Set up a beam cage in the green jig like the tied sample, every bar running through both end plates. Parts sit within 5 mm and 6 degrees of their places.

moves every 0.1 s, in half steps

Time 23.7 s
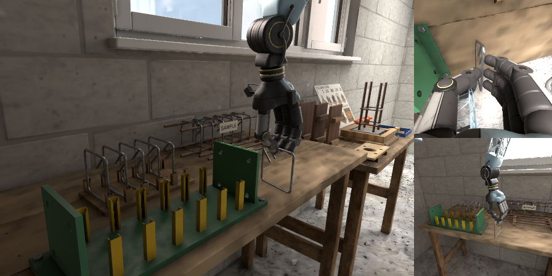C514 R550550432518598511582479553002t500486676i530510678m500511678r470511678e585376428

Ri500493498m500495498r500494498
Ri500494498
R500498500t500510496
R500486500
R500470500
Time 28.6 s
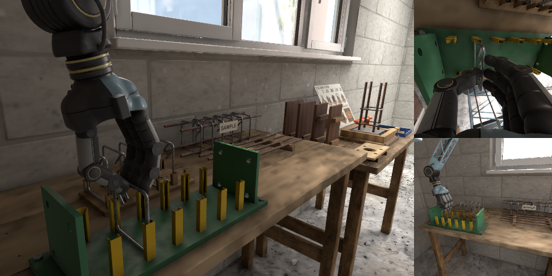C514 R470547362518597518568475569002t500486676i530510679m500511678r470510678e497387408

R500506500t500499500i500501500m500501500r500501500
hold
Rt500499500i500501500m500501500r500501500
Rt500499500i500501500m500501500r500501500
Rt500497500i500503500m500503500r500503500
Rt500493500i500507500m500506500r500507500
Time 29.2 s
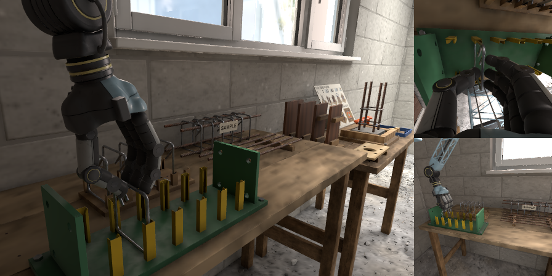C514 R470547362518597518568475569008t500483676i530513679m500513678r470513679e496388408

Rt500494500
Rt500497500
Ri500502499r500502499
hold
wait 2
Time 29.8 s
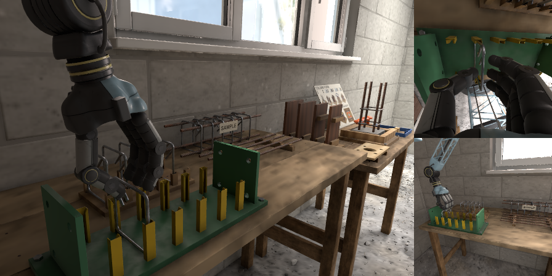C514 R470547362518597518568475569017t500478676i530519678m500518678r470519678e496388408

R502486500
R500472500
R497450505
R490440512
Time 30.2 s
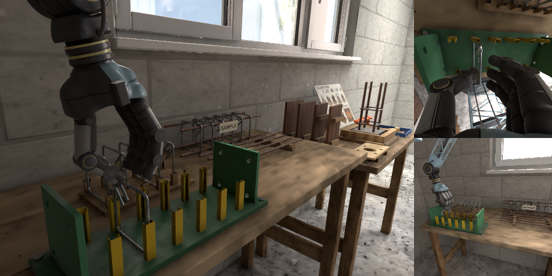C514 R469540363517597518568475569017t500478676i530519678m500518678r470519678e498383408

R475450534
R461472555498500500500e527474511
R446490575e528494518
R438496585498500502500e524506517
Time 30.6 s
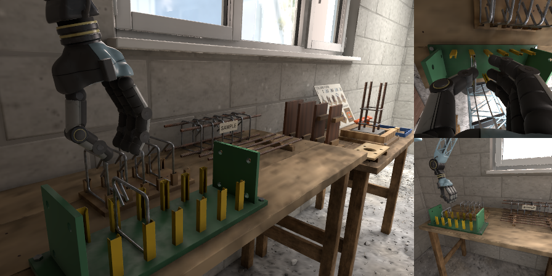C514 R462534372517597517568476569017t500478676i530519678m500518678r470519678e503376410

R435500589
R434500592498498502500
R434500592498498502500
R437500587
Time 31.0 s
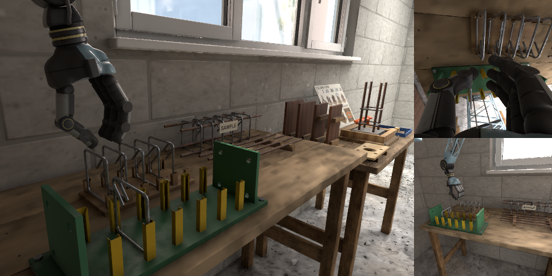C514 R447534393516598515568478570017t500478676i530519678m500518678r470519678e506379412

R446502573499500504500
R457508558
R475516538
R489522517
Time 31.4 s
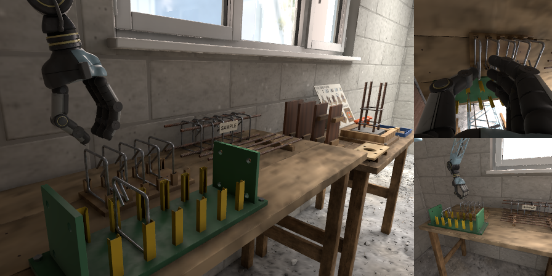C514 R439537404515598514568479570017t500478676i530519678m500518678r470519678e506384414

R495516505
R498506500
hold
hold
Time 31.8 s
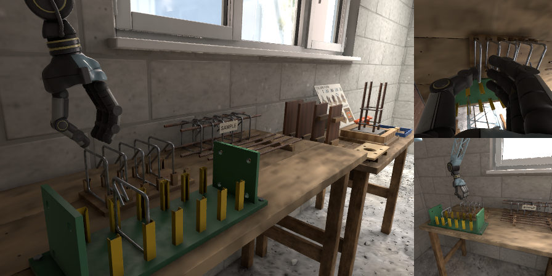C514 R439538404514598515568479570017t500478676i530519678m500518678r470519678e505386414

R502508498e503510503
R502518498
R504530499
R502536500t500503499i500499500m500498500r500499500
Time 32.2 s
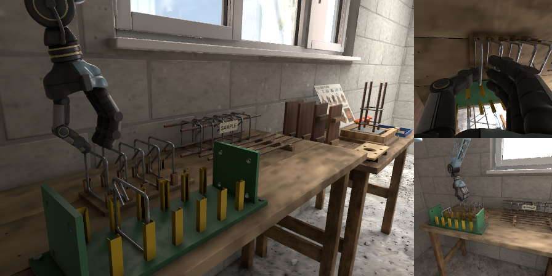C514 R439543404515598515568479570017t500478676i530519678m500518678r470519678e505389414

R502534498t500506499i500495500m500495500r500496500
R502526498m500495500
R502514500t500505500i500495500m500494500r500496500
Rt500504500i500495500m500494500r500496500
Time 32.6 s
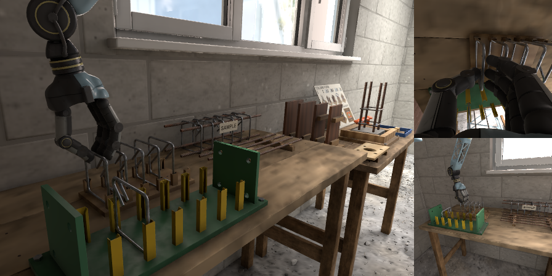C514 R439547404514598515568479570005t500484676i530514678m500513678r470515678e504393414

Rt500504500i500495500m500494500r500496500
Rt500499500i500495500m500499499r500496500
Rt500499500i500495500m500500499r500496500
Ri500501500r500495500
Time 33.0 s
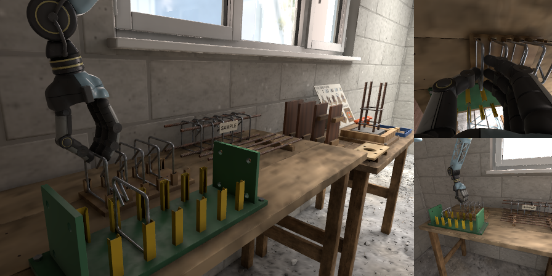C514 R439547404514598515568479570005t500483676i530510679m500511678r470511678e504393414

Ri500501500r500495500
Rt500505499i500498499m500498500r500500499
R500498500t500508497i500495498m500496499r500499499
R500486500t500511496i500493498m500495498r500497498
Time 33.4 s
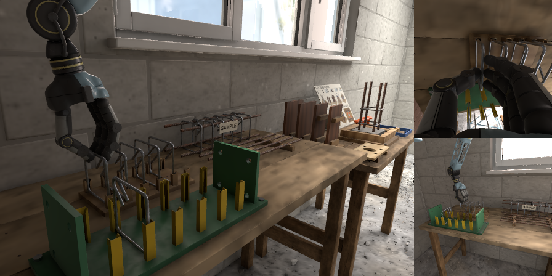C514 R439547404514598515568479570003t500485676i530510678m500510678r470511678e504393414

R500470500
R500446500m500495498r500495498
R503430497
R512422489
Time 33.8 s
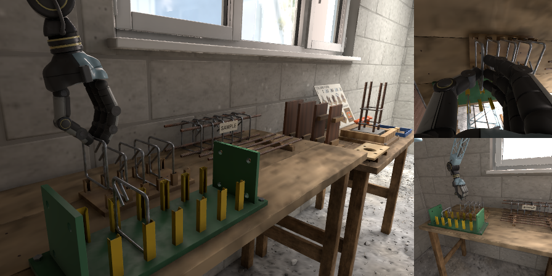C514 R440535403514598515568479570002t500485676i530509678m500510678r470511678e506385414

R528428478
R551450461
R568474447e527458502
R582494435
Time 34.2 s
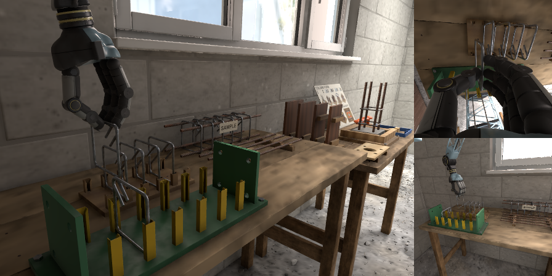C514 R451526395514598515568479570002t500485676i530509678m500510678r470511678e511373414

R588498434
R593500429
R591500429e512480498
R586500433e510490500
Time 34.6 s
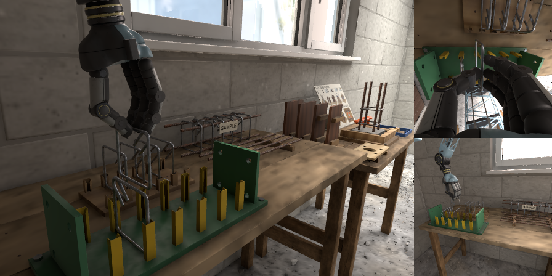C514 R470527380514598516568479570002t500485676i530509678m500510678r470511678e515367414

R577502441e509496502
R558500457e504498499
R537500472e502500500
R516498488e502500500
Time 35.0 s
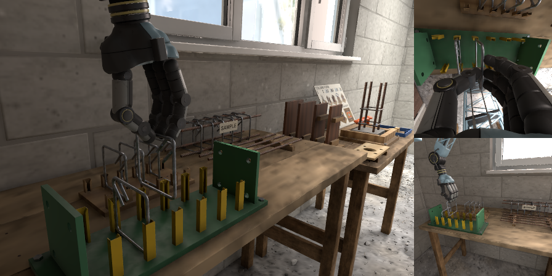C514 R480527372514598515568479570002t500485676i530509678m500510678r470511678e516366414

R503500497500500498500e500502502
hold
hold
R500508500498502500500
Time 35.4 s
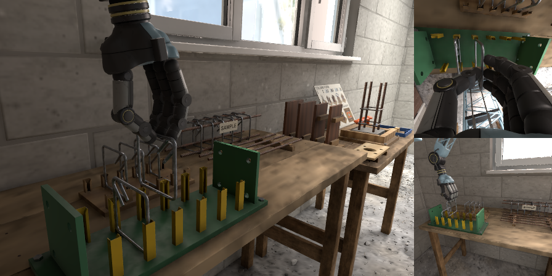C514 R480527372515598515568479570002t500485676i530509678m500510678r470511678e516366414

R502518500498504502500
R502528500
R502532500
R500540498
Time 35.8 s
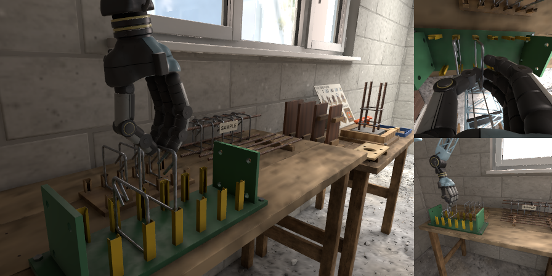C514 R481533372514598514570480569002t500485676i530509678m500510678r470511678e515371415

R500546500
R500554500
R500554500e492554512
R502544500e493546508
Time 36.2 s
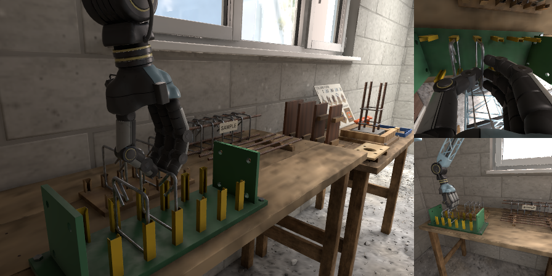C514 R481543372514598514570480569002t500485676i530509678m500510678r470511678e512381417

R500532500t500507497i500496498m500496499r500496498
R500516498t500502499i500499499m500499499r500499499
Rt500499500i500501500m500501500r500501500
hold
Rt500499500i500501500m500501500r500501500
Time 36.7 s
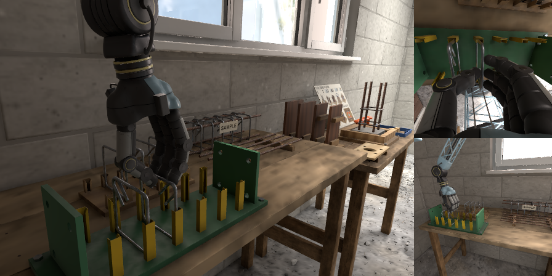C514 R481547372514598514570480569005t500484676i530510678m500511678r470512678e511385417

Rt500499500i500501500m500501500r500501500
Rt500497500i500503500m500503500r500503500
Rt500494500i500507500m500507500r500506500
Rt500495500i500507500
Rt500498500
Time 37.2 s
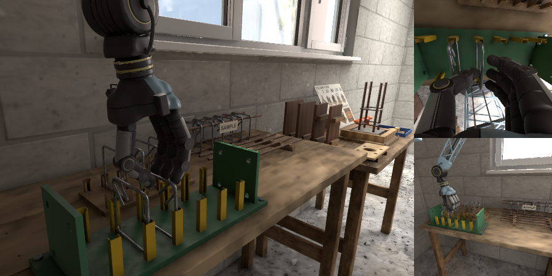C514 R481547372514598514570480569016t500479676i530517678m500517678r470517678e511385417

hold
hold
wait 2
R500488500
R500472502
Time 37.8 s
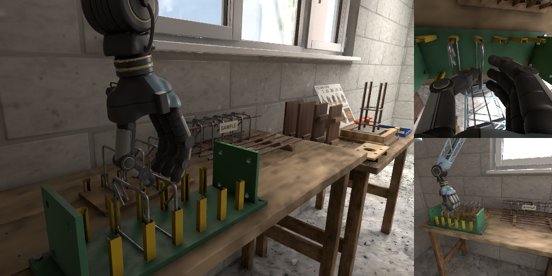C514 R481545372514598514570480569017t500479676i530518679m500518678r470518678e511385417

R495450505
R490440512e517444492
R474450530e517452494
R460472551e512472498
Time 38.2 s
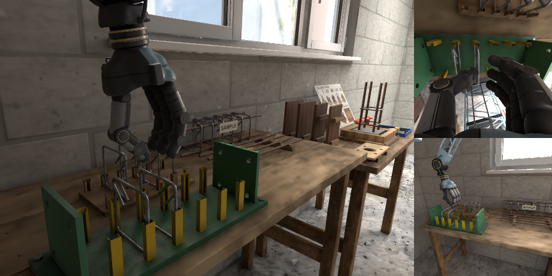C514 R477535376514598514570480569017t500479676i530518679m500519678r470518678e514374416

R441488570e506490501
R432496582500498500500e502502502
R430500586e501514504
R430500586502498500500e499518504
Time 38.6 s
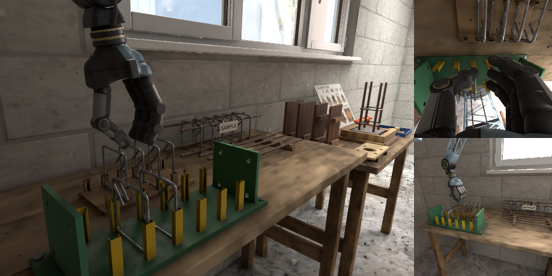C514 R465534391514598514569480570017t500479676i530518679m500519678r470518678e515374416

R430500586
R431500580
R441502570500498500500
R454508555
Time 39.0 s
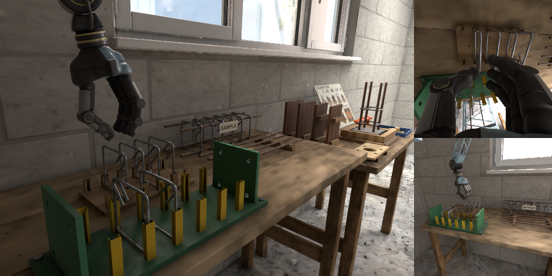C514 R450535409515598514568479570017t500479676i530518679m500519678r470518678e514379417

R473518534
R487522517
R497516505
hold
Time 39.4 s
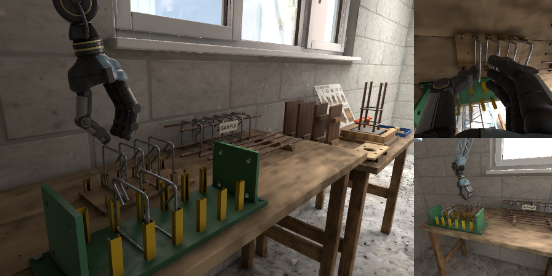C514 R447538412515598514568479570017t500479676i530518679m500519678r470518678e512384417

hold
hold
R500508500
R498518500
